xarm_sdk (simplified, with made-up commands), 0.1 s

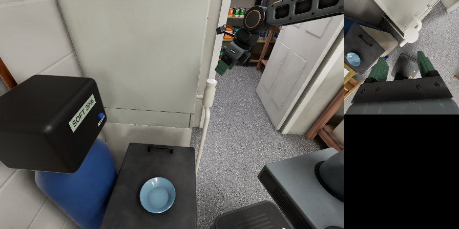R 504 215 320, 28 24 -93, 58 -81 -4, 70. Camera -40 587 592, 74 -22 -64, -27 -96 2
arm.set_servo_cartesian([504.2, 214.6, 320.3, -177.7, -21.5, 34.8])
arm.set_gripper_position(633)

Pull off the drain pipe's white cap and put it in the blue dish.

arm.set_servo_cartesian([544.1, 208.1, 285.8, -179.1, -25.9, 42.4])
